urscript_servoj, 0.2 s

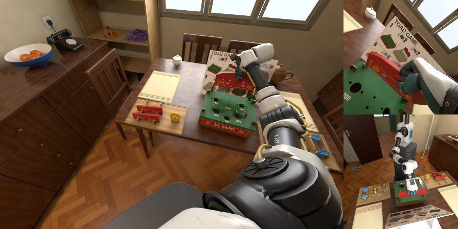R joints 28 61 69 39 -70 20, 457 -711 222, -2 -4 -100, 78 -62 1, 7, tips 16 35 124, 21 58 126, 4 55 125, -12 53 121, -27 55 108. Torso joints 347. Base. Head -30 48. Camera 77 -46 684, 55 -33 -77, -50 -87 1
servoj([0.4925, 1.0605, 1.2018, 0.6870, -1.2168, 0.3427])
rq_move(237)
set_thumb([0.016, 0.035, 0.124])
set_index([0.021, 0.058, 0.126])
set_middle([0.004, 0.055, 0.125])
set_ring([-0.012, 0.053, 0.121])
set_little([-0.027, 0.055, 0.108])
set_torso([0.347])
set_base([0.000, 0.000, 0.0000])
set_head([-0.5234, 0.8402])

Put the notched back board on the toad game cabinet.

servoj([0.4923, 1.0564, 1.2003, 0.6809, -1.2163, 0.3472])
rq_move(255)
set_thumb([0.015, 0.055, 0.116])
set_index([0.021, 0.048, 0.122])
set_middle([0.004, 0.050, 0.122])
set_ring([-0.012, 0.050, 0.121])
set_base([0.000, 0.000, 0.0003])
set_head([-0.5213, 0.8402])
